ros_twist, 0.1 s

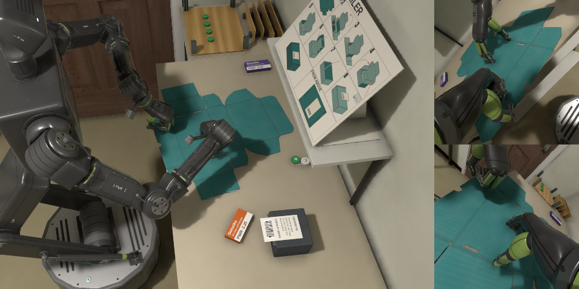R 493 -58 16, 1 2 -100, 3 100 2, 89, tips 15 -5 125, 21 100 126, 5 97 125, -12 100 122, -28 99 105. L 353 51 15, -7 1 -100, -90 43 6, 4, tips 17 -19 106, 20 -33 79, 6 -44 74, -10 -40 66, -21 -39 60. Base. Camera 205 -891 1184, 22 56 -80, 94 -33 2

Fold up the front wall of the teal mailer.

right_twist: {linear: {x: 0.000, y: 0.000, z: 0.000}, angular: {x: 0.00, y: 0.00, z: 0.00}}
right_gripper: {position: 0.073}
right_thumb: {thumb_x: 0.000, thumb_y: 0.050, thumb_z: 0.010}
right_index: {index_x: 0.000, index_y: -0.020, index_z: 0.000}
right_middle: {middle_x: 0.000, middle_y: -0.019, middle_z: -0.001}
right_ring: {ring_x: 0.000, ring_y: 0.000, ring_z: 0.000}
right_little: {little_x: 0.000, little_y: 0.000, little_z: 0.000}
left_twist: {linear: {x: 0.000, y: 0.000, z: 0.000}, angular: {x: 0.00, y: 0.00, z: 0.00}}
left_gripper: {position: 0.004}
left_thumb: {thumb_x: 0.000, thumb_y: 0.000, thumb_z: 0.000}
left_index: {index_x: 0.000, index_y: 0.000, index_z: 0.000}
left_middle: {middle_x: 0.000, middle_y: 0.000, middle_z: 0.000}
left_ring: {ring_x: 0.000, ring_y: 0.000, ring_z: 0.000}
left_little: {little_x: 0.000, little_y: 0.000, little_z: 0.000}
cmd_vel: {linear: {x: 0.000, y: 0.000}, angular: {z: 0.00}}
